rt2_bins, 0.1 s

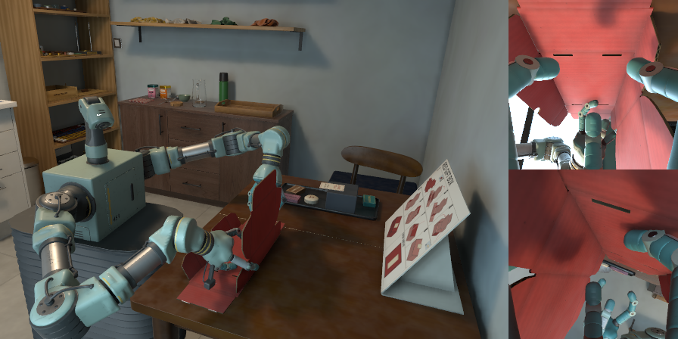R 552 -117 41, 47 66 -59, -81 59 1, 69, tips 0 -45 146, 33 21 146, -38 22 146. L 544 99 84, -5 -44 -90, 91 35 -22, 68, tips 0 42 144, 36 -21 144, -37 -21 144. Base. Camera 793 -962 620, -24 91 -34, 96 27 4

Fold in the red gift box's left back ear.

0 128 128 128 128 128 128 105 128 128 128 129 128 128 128 128 128 136 124 123 120 129 131 133 128 128 128 128 128 128 128 128 128 128 128 128
